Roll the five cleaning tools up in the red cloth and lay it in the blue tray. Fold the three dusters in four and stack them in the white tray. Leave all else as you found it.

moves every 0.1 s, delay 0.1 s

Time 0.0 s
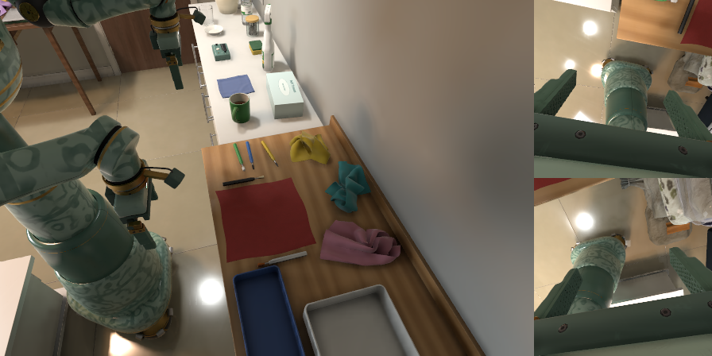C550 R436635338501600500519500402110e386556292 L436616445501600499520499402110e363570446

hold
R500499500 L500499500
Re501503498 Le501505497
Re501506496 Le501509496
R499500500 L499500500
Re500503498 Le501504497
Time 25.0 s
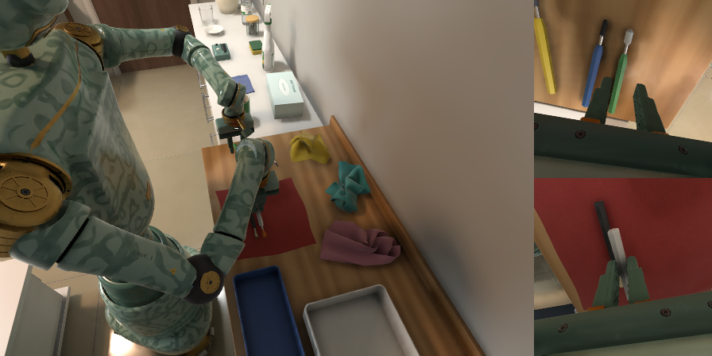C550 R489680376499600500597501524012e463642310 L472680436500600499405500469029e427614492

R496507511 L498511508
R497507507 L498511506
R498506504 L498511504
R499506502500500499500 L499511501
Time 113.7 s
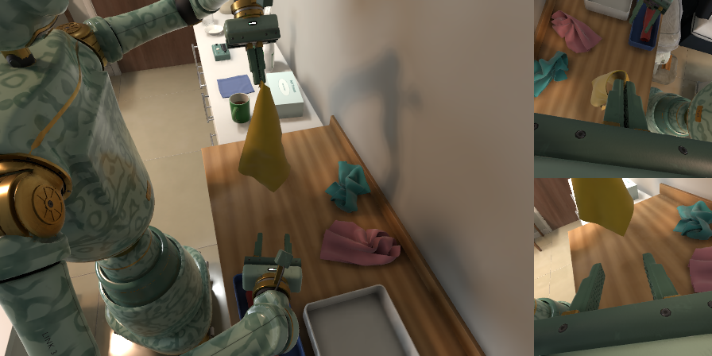C550 R499651338504532595600500495049e430642260 L493593401517578439404500473002e442585482

hold
hold
hold
hold
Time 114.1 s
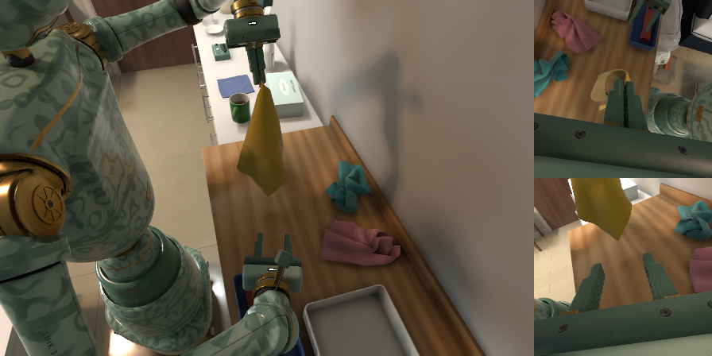C550 R499651338504532595600500495049e430642260 L493593401517578439404500473002e442585482

hold
hold
hold
hold
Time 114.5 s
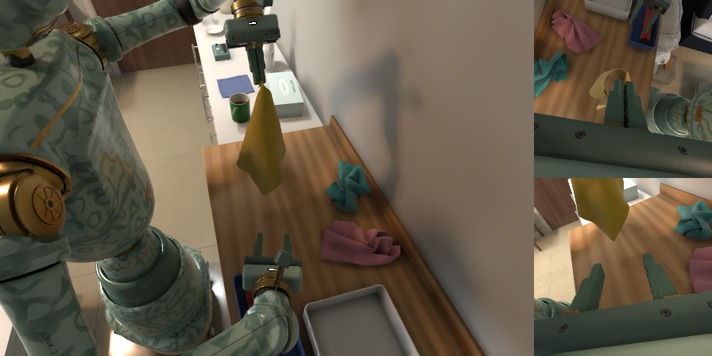C550 R499651338504532595600500495049e430642260 L493593401517578439404500473002e442585482

hold
hold
hold
hold
hold
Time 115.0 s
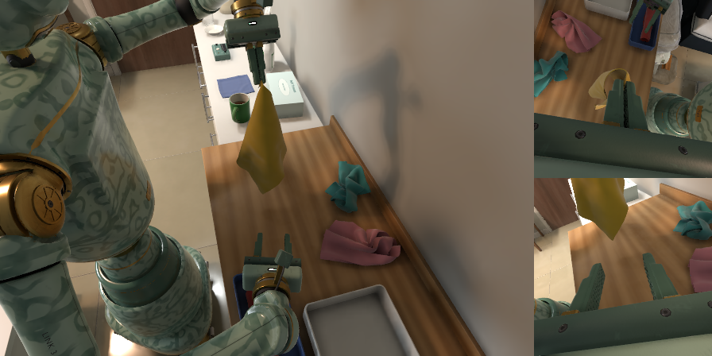C550 R499651338504532595600500495049e430642260 L493593401517578439404500473002e442585482

hold
hold
hold
hold
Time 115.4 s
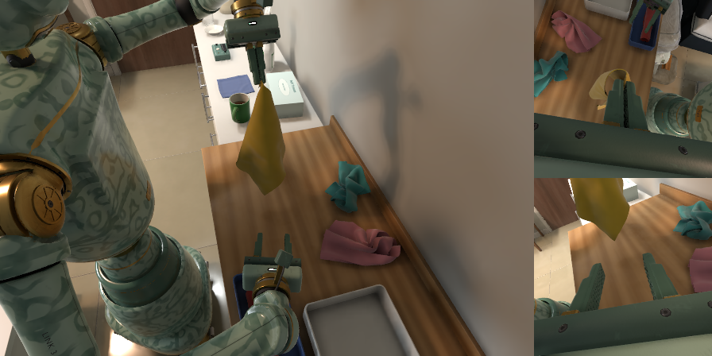C550 R499651338504532595600500495049e430642260 L493593401517578439404500473002e442585482

hold
hold
hold
hold
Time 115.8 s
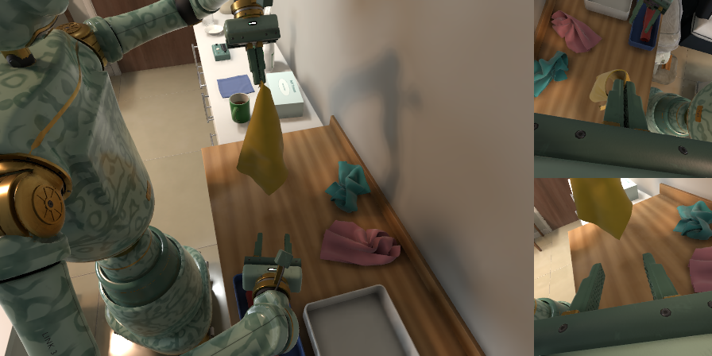C550 R499651338504532595600500495049e430642260 L493593401517578439404500473002e442585482

hold
hold
hold
hold
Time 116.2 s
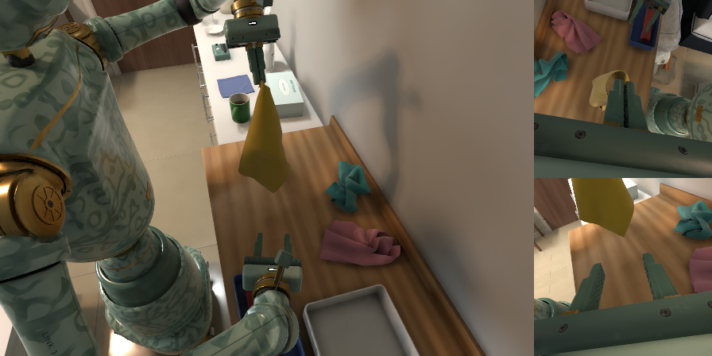C550 R499651338504532595600500495049e430642260 L493593401517578439404500473002e442585482

hold
hold
hold
hold
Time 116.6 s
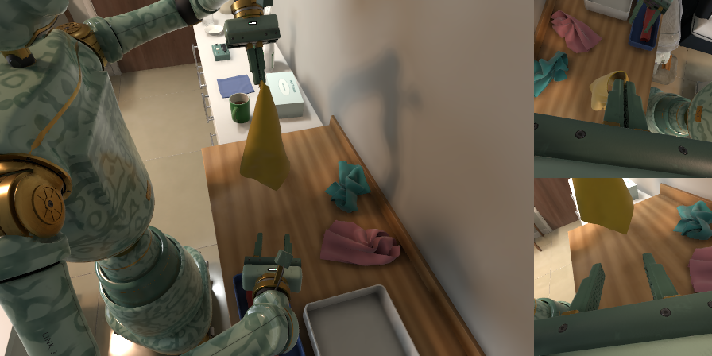C550 R499651338504532595600500495049e430642260 L493593401517578439404500473002e442585482

hold
hold
hold
hold
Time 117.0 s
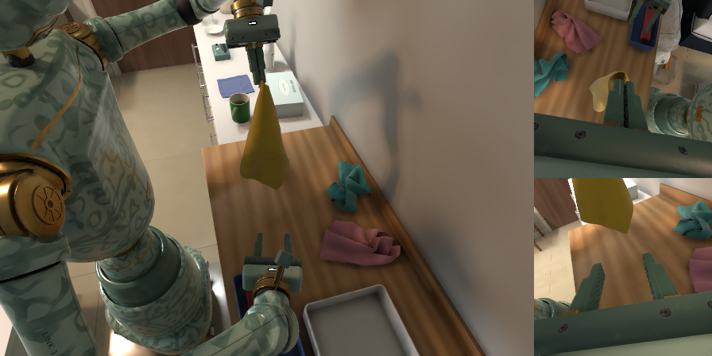C550 R499651338504532595600500495049e430642260 L493593401517578439404500473002e442585482

hold
hold
hold
hold
hold
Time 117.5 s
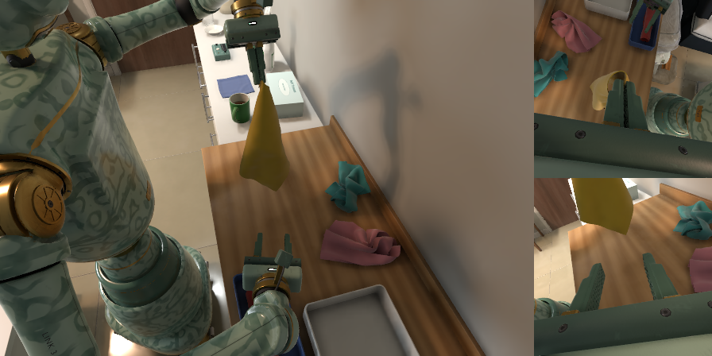C550 R499651338504532595600500495049e430642260 L493593401517578439404500473002e442585482

hold
hold
hold
hold
